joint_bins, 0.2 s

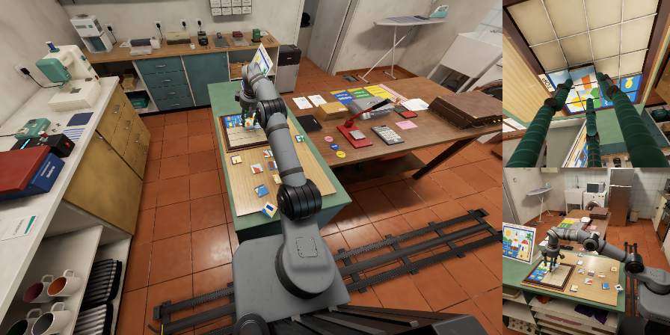R joints 8 -14 59 33 -25 86 -53, 791 34 57, 27 2 -96, -54 83 -13, 57. Torso joints 700. Base. Head -10 52. Camera 14 156 647, 60 -11 -79, -18 -98 0

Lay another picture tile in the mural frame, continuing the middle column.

133 122 126 136 130 120 133 133 128 128 128 128 128 128
